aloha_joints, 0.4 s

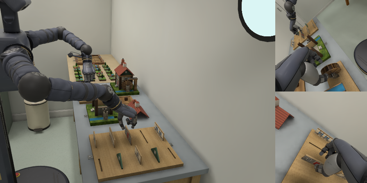R joints 104 81 -124 112 48 -44 61, 516 -419 928, 6 0 -100, 98 -17 6, 17, tips 15 24 124, 15 70 126, 7 44 74, -10 40 66, -21 39 59. L joints 95 45 -105 115 110 -46 -36, 416 65 973, 0 0 -100, 9 100 0, 22, tips 16 -21 125, 15 -73 126, 6 -43 74, -10 -40 66, -21 -39 59. Torso joints 715. Base. Camera 163 -1264 1499, 39 84 -39, 92 -39 6
[1.657, 0.788, -1.829, 2.008, 1.915, -0.805, -0.630, 0.23, 0.016, -0.021, 0.125, 0.015, -0.073, 0.126, 0.006, -0.043, 0.074, -0.010, -0.040, 0.066, -0.021, -0.039, 0.059, 1.813, 1.415, -2.156, 1.947, 0.837, -0.770, 1.070, 0.18, 0.015, 0.024, 0.124, 0.015, 0.070, 0.126, 0.007, 0.044, 0.074, -0.010, 0.040, 0.066, -0.021, 0.039, 0.059, 0.715, 0.000, 0.000, 0.000]

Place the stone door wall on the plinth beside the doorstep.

[1.657, 0.789, -1.829, 2.009, 1.915, -0.804, -0.629, 0.23, 0.015, -0.021, 0.125, 0.015, -0.074, 0.126, 0.006, -0.043, 0.074, -0.010, -0.040, 0.065, -0.022, -0.039, 0.059, 1.758, 1.391, -2.165, 1.928, 0.769, -0.730, 1.137, 0.08, 0.015, 0.031, 0.124, 0.015, 0.062, 0.126, 0.007, 0.044, 0.075, -0.010, 0.040, 0.066, -0.022, 0.039, 0.059, 0.715, 0.000, 0.000, 0.000]
